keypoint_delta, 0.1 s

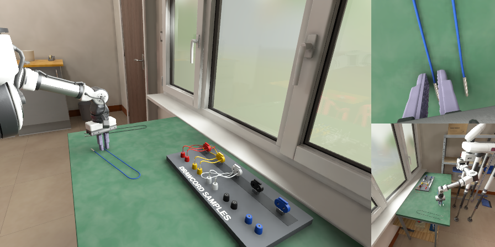R -337 440 811, 0 100 0, -67 0 -74, 14. Base. Camera 452, 1 37 93, 100 -3 0

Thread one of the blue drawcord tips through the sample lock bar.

R499500500490500489509500510 B500500500
